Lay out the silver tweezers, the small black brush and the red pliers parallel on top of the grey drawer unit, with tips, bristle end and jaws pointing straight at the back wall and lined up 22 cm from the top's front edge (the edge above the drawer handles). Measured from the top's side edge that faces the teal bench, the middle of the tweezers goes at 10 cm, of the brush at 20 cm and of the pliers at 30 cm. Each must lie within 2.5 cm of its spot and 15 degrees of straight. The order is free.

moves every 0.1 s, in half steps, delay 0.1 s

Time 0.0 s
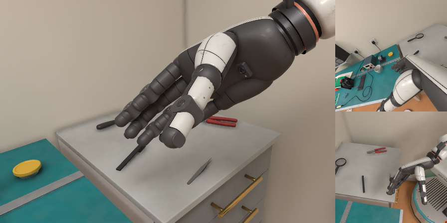C521 R499530316432551447457530585136t521485675i530648677m506649678r482650673l460647646e653449314

R502498500
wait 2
Re504512499
R502496502e508520500
Re511524498
Re511526498
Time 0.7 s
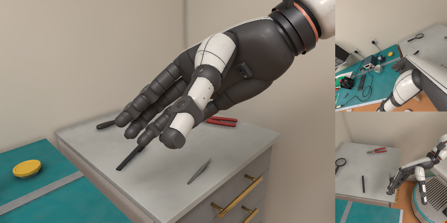C521 R499530316432551447457530585136t521485675i530648677m506649678r482650673l460647646e655452314

Re511530498
Re511534498
Re513536499
Re513540499
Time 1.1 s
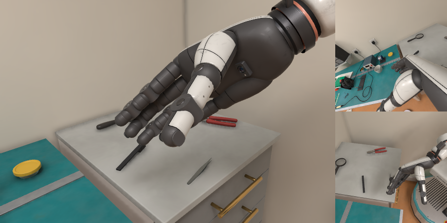C521 R499530316432551447457530585136t521485675i530648677m506649678r482650673l460647646e657457314

Re511542498
R500498500e510542500
Re508542500
Re508542500
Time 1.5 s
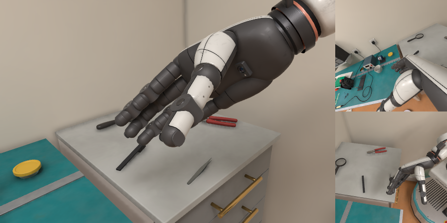C521 R499530316432551447457530585136t521485675i530648677m506649678r482650673l460647646e659466313

Re508542500
Re506542499
Re506542499
R502500502e504542499
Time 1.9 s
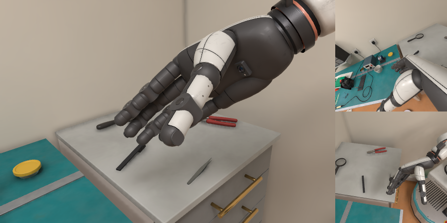C521 R499530316432551447457530585136t521485675i530648677m506649678r482650673l460647646e661478313

Re504542501
Re502538500
Re502532500
R500498500e500526500
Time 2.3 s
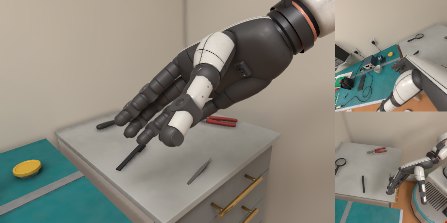C521 R499530316432551447457530585136t521485675i530648677m506649678r482650673l460647646e662486313

Re500520500
hold
R502500500e500510500
hold
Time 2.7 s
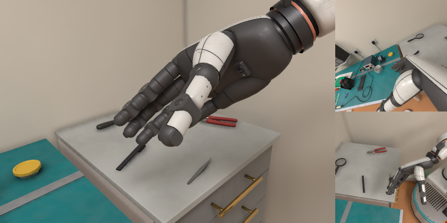C521 R499530316432551447457530585136t521485675i530648677m506649678r482650673l460647646e662489313

hold
hold
hold
hold
Ri498500500m500486500r500495501
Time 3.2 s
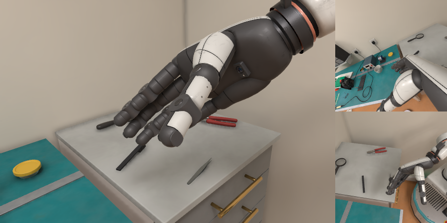C521 R499530316432551447456530585136t521485675i530648677m506649678r482650673l460647646e662490313

Ri495500500m500451489r500467498l502482507
Ri493500499m502423457r502420471l506440504
Ri494500499m503434436r503418436l510413471
Rm503467449r502451429l508434436
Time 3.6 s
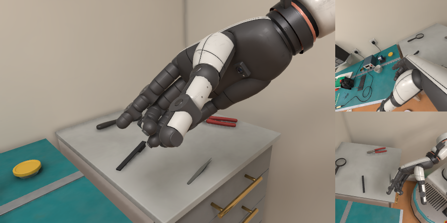C521 R499530316432551447456530585103t521485675i523648676m507570635r484569641l467582647e662490313

Rr501488454l503473441
Rm500498491l500499469
Rm501500493r501501495l501501494
Rr501500498l501500497
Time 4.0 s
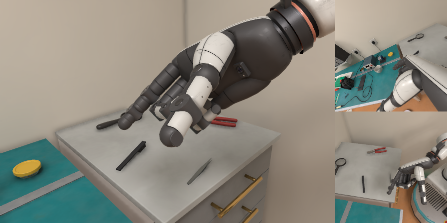C521 R499530316432551447456530585099t521484675i522648676m509561608r485557595l469555588e662490313

R503500503500502500500t500504501i500489502l501501497
R506502511t500509501i500483502l500501497
R511506523502504498500t500512501i500483501
R519514543505508497500t500513500i500487500
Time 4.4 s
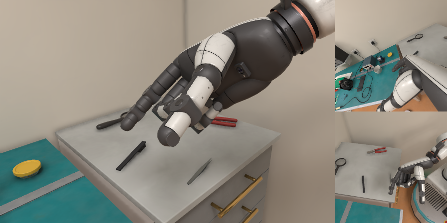C521 R499531318432551448458530585085t522491677i522634678m509562606r486557594l470556585e663490313

R528520561505512497500t500512500i500487500
R534526581505514495500t500512500i500487500
R535530592508516493500t500513500i500494500
R536532596508518493500t500512500i500496500
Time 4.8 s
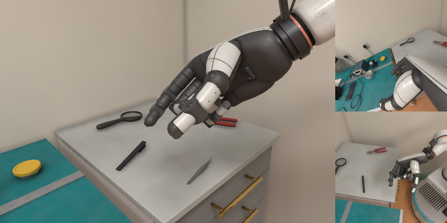C521 R506537335429556458468528591059t522509677i522617678m509562606r486557594l470556585e666490311

R538534596508520493500t500501500i500497500
R538532596508520493500t500506500i500489500m500500497r500501498l500500498
R538534596508520493500t500502500i500499500m499500500r500501500l501500500
R538534598510518494500t500506500i500497500
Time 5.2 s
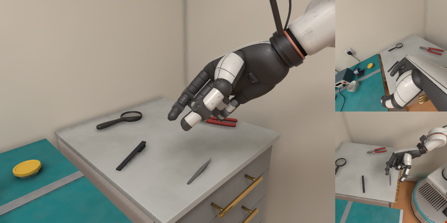C521 R513545357427561470481524595048t522517677i522610678m509562604r486557593l470556584e666491308

R538534598510518494500t500502500i500505500m500500502r500500501l500500501
R538532596508520493500
R540534597508520493500
R538534598510520494500
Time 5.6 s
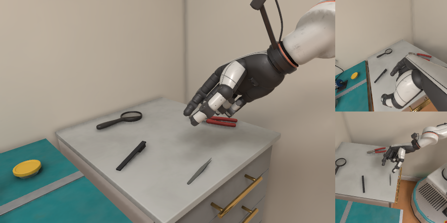C521 R520551376426565481493520598048t522519677i522614678m509562606r486557594l469556585e664490307

R536532596508520493500
R536534596508520493500
R536532596510520494500
R536534596510520492500
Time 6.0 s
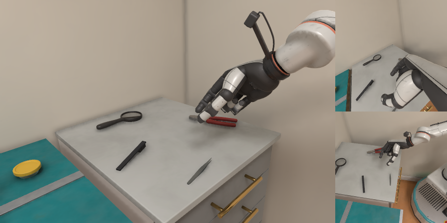C521 R528559397428569494507515599048t522519677i522614678m509562606r486557594l469556585e658489309

R536532596508520493500
R536532596508520493500
R538534598508520493500
R536532596510520494500
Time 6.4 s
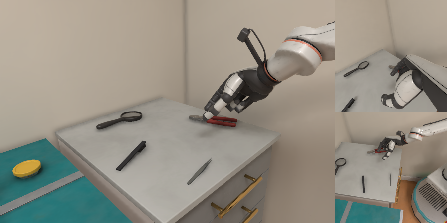C521 R536568421432573509522509597048t522519677i522614678m509562606r486557594l469556585e648489316

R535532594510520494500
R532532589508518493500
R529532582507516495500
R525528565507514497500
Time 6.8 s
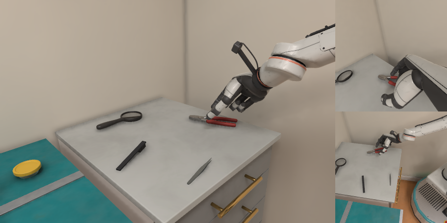C521 R544576442437575520534503594048t522519677i522614678m509562606r486557594l469556585e640490325

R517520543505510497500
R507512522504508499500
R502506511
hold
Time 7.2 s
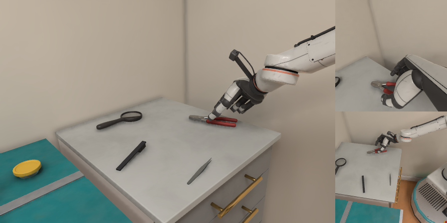C521 R546579448439575526539500592048t522519677i522614678m509562606r486557594l469556585e637491329

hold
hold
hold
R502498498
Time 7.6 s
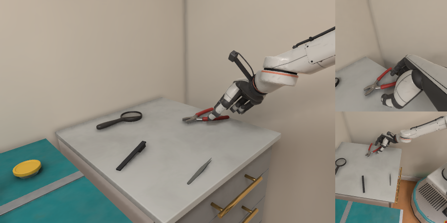C521 R546579448439575526539500592048t522519677i522614678m509562606r486557594l469556585e637491329

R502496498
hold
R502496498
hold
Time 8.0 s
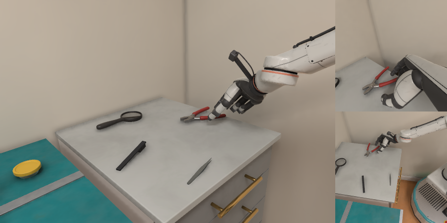C521 R546579448439575526539500592048t522519677i522614678m509562606r486557594l469556585e637491329

hold
R500498500500496498500
R498498502499490496500
R493498505499484494500
R492496507499478494500
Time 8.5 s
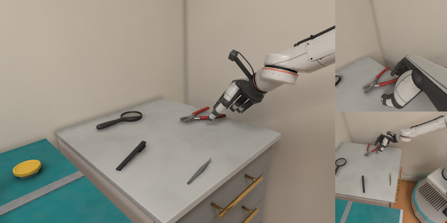C521 R545579448440576523534499594048t522519677i522614678m509562606r486557594l469556585e637491329

R492496508499476494500
R492492508499478494500
R492496507499480494500
R492496507499480494500
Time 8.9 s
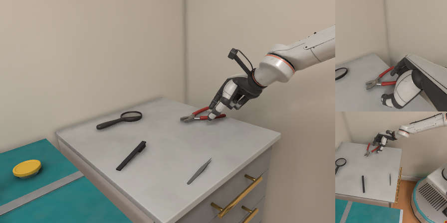C521 R543579449441580511518499598048t522519677i522614678m509562606r486557594l469556585e636492332

R494496507499482494500
R494496507499480494500
R492498507499480494500
R492498507499482494500
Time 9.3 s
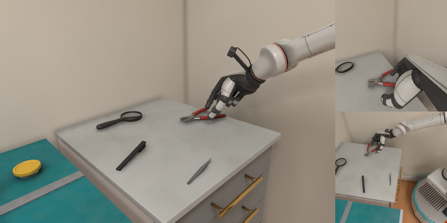C521 R541579450444583501501500600048t522519677i522614678m509562606r486557594l469556585e634493337

R493498503501486496500
hold
R502498498500498500500
hold
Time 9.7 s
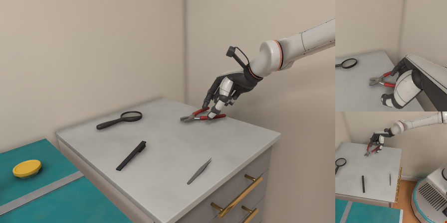C521 R540579451446584497494500600048t522519677i522614678m509562606r486557594l469556585e634494339

hold
Ri500499500
R500500498
R499504496
R499508494
R499510494502502502500
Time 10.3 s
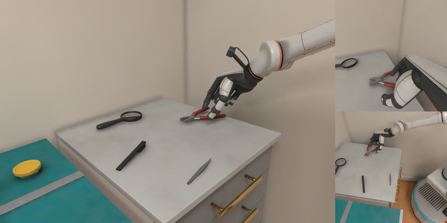C521 R539580451446584497494500600048t522519677i522614678m509562606r486557594l469556585e634494339

R499510494
R499508494500502500500
R499506494500502500500
R501508496
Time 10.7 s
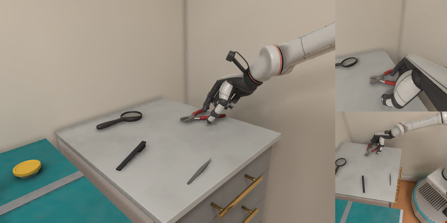C521 R539582449446584498496500600048t522519677i522614678m509562606r486557594l469556585e633494338

R502510498
R502510498
R500508498
R500508498
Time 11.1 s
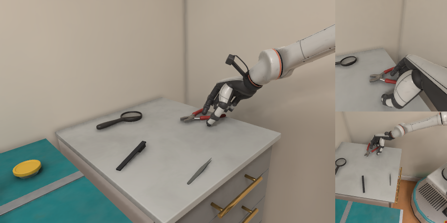C521 R539585449445584498496500600048t522519677i522614678m509562606r486557594l469556585e633494339

R502510498
R502498498t499500500
hold
Rt498500500
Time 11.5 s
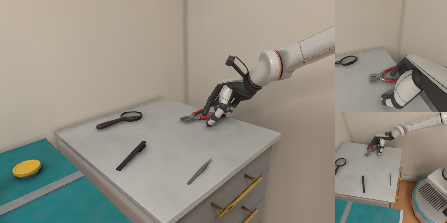C521 R539585449445584498496500600047t522519677i522614678m509562606r486557594l469556585e633494339

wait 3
R502500500t500502500i500499500
R502502500t500507500i500494500m500500497r500500498l501500498
Rt500513499i501488499m500499495r500500496l501501496
Rt500519498i501483498r500500496
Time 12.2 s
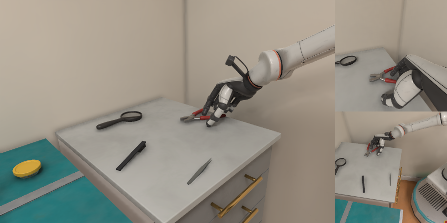C521 R539585449445584498496500600043t523522677i522610678m509562604r486557593l470556584e633494339

Rt499518497i501484497m500500495r500500496l501501496
Rt500515498i501487498m500500495r500500496l501501497
Rt500511498i501489498m500500496r500500496l501501497
Rt500508499i501490499m500500496r499501496l500501497
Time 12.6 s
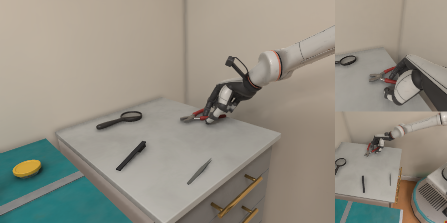C521 R539586449445584498496500600012t523543674i523592675m509561597r486557587l470557579e633494339

Rt499506499i500492499m500500496r499501496l500500497
Rt500506499i500493499m500500496r500501496l500501497
Rt500506500i500493499m500501496r500501496l500501497
Rt500505500i500493499l500501497
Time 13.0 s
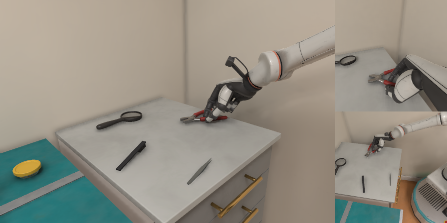C521 R539586449445584498496500600001t523551673i523585675m509561593r486558583l470558575e633494339

Rt500504500m500502498r499502498
Rt500502500m500502499
Rt499499501i500498500r499502499
Rt499497501i500500501
Rt499496501i499502501m500500501r500501500l500500501
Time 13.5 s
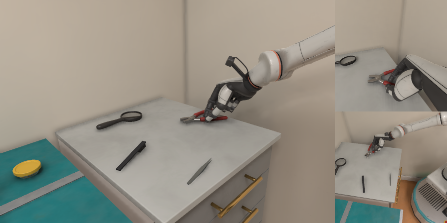C521 R539585449445584498496500600001t522552674i523583676m509564589r485561580l469559572e633494339

Rt499496501m500500503r500500502l501499502
R500498498t500491502i499508502m500498512r500497510l501497509
R500496498t499489503
R500492498t499489502
Rt499492501m500500503r500500503l500500502
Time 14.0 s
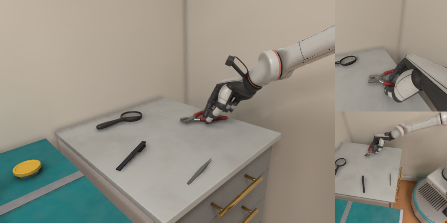C521 R539585449445584498496500600014t522541677i522592678m509561600r486558589l469556581e633494339

Rt499497500m499500503r500500503l501500502
Rt500501500m499500503r500500503l501500503
R502494498t500500499i499503500m500500503r500500503
R502488498m500501503r500499502l500499502
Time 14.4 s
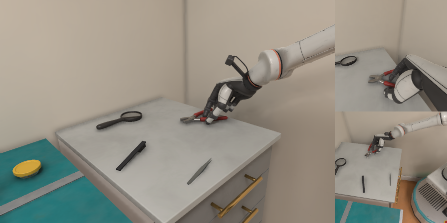C521 R539585449445584498496500600017t521539677i522593678m509561604r486558593l470556584e633494339

R502478498t500499500
R502470500
R502468502500498500500t500494500i500506499
R501476504500494500500t500489500i500511499
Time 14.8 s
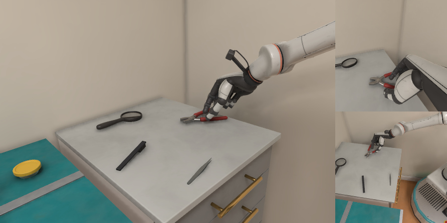C521 R539579450445584498496500600021t521537677i521596678m509562606r486557594l469555585e634493338

R501486506500492500500t500484500i500516500
R502494511500490500500t500483500i500517500
R502498511500488500500t500482500i500517500
R502498511500488500500t500483500i500516500
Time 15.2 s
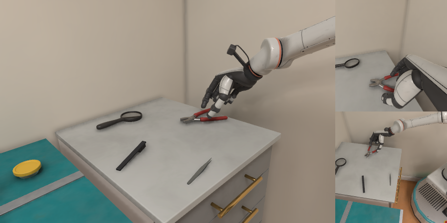C521 R539578451446584494488500599052t521516677i521618678m509562606r486557594l469555585e633494340

R500498510500488500500
R499496512500488500500
R502498511500488500500
R502500511500488502500
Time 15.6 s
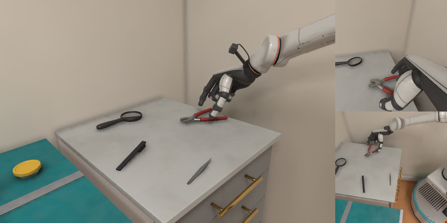C521 R538578453447584489480500598069t521505677i521628678m509562606r486557594l469555585e633495343

R500498510500488502500
R500498510500488500500
R500498510500488500500
R500498510500490502500
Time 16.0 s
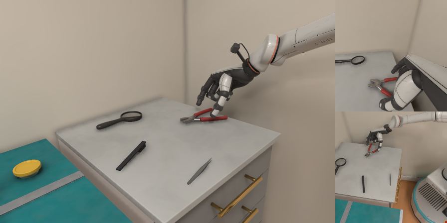C521 R538578456449584483469500595069t521505677i521628678m509562606r486557594l469555585e632498349

R502500511500490502500
R500504508500488500500
R500508508500490500500
R501510506500492500500
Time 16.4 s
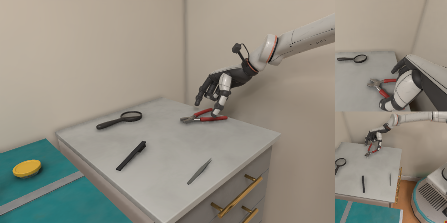C521 R537579458450584479461500592069t521505677i521628678m509562606r486557594l469555585e630500353

R501508504
R502504500500498502500
R502500498
hold
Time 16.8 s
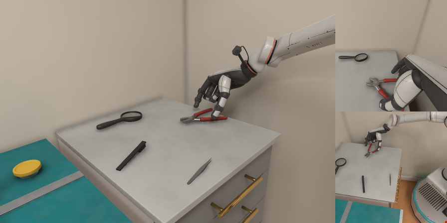C521 R538581459450584477459500591069t521505677i521628678m509562606r486557594l469555585e630501355

hold
R500500498t500501500
R498502498
R497506495502500498500
R497508495
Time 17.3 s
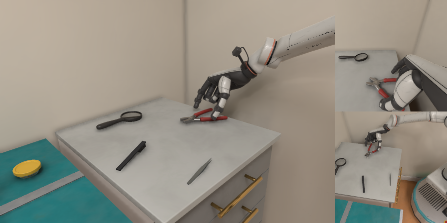C521 R537582458450584478459500591068t521505677i521628678m509562606r486557594l469555585e630501355

R495506495
R497508495
R501508496
R502510498
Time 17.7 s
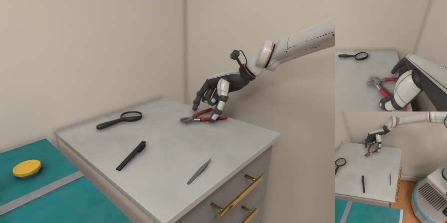C521 R536584458451584478459500591068t521505677i521628678m509562606r486557594l469555585e629502355

R502508498
R500508498
R500496498
hold
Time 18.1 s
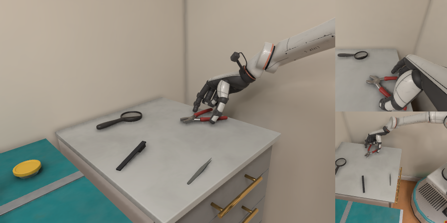C521 R536585458451584478459500591068t522505677i521628678m509562606r486557594l469555585e629502356

hold
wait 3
R500500498t500501500i500499500
R500502498t500505500i500495500m500500499r500500499l501501498
Rt500511500i500489500m500499495r500500496l501501496
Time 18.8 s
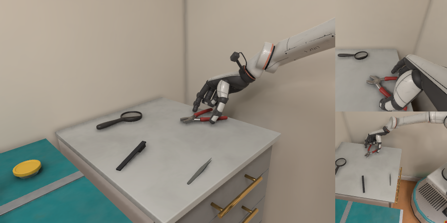C521 R536585458451584478459500591067t522506677i521626678m509562606r486557594l469555585e629502356

Rt501518500i501483500r500500496
Rt500520499i501482499m500500495r500500496l501501496
Rt500519499i501483499m500500495r500500496l501501496
R502500498t499518498i500485498r500501496
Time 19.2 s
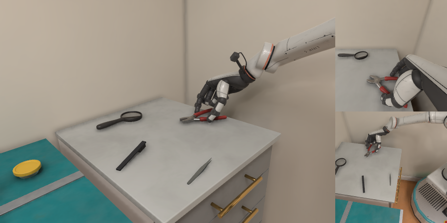C521 R536585458451584478459500591036t524526676i522606677m509562599r486557588l470557579e629502356

Rt499516498i501486498m500500496r500501496l500501497
Rt499514498i501487498m500500496r500501496l500501497
Rt499513498i501488498m500500496r500501496l500501497
Rt499514498i501487498m500500496r500501496l500501497
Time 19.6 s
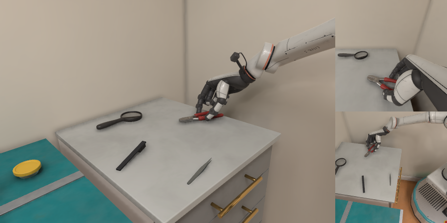C521 R536585458451584478459500591024t523534676i522598677m509562593r486558583l470558575e629502356

Rt499515497i501486497m500501497l500501497
Ri501485497m500501497r500502498
Rt500516497m500502498
Rr499502499
R502498498
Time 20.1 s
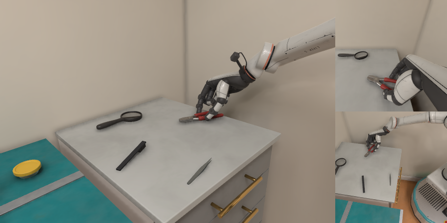C521 R536585458451584478459500591025t523535676i522598677m509564589r486560580l469559572e629502356

R502494498
R500486498
R500478498
R500470500
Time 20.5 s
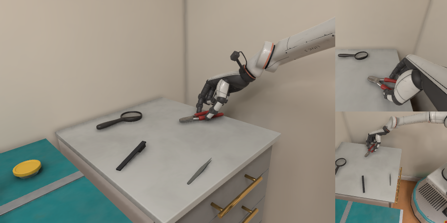C521 R536583458451584478459500591024t522535676i521598677m509564589r486560580l469559572e629501355

R502466500
R502466498
R502470498
R502482498
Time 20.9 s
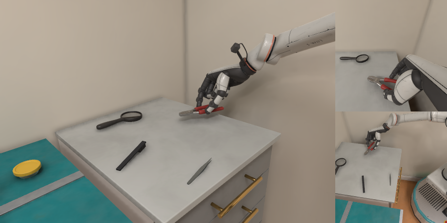C521 R536577458451584478459500591024t522535676i521598677m509564589r486560580l469559572e630501354

R502492498
hold
hold
R502492490500504500500
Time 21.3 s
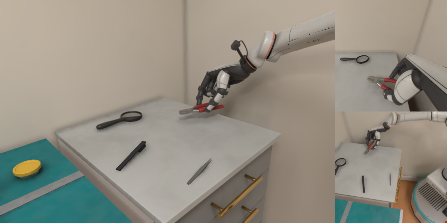C521 R536576458451584478459500591024t522535676i521598677m509564589r486560580l469559572e630500354

R502490482500510500500
R501484467502520500500
R500484455500528500500
R500484451500528500500
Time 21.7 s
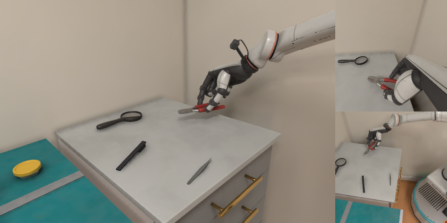C521 R536574452448584485473500596024t522535676i521598677m509564589r485560580l469559572e632496345

R500490455502526500500
R499494457502526500500
R499494459500524500500
R498494461498520500500
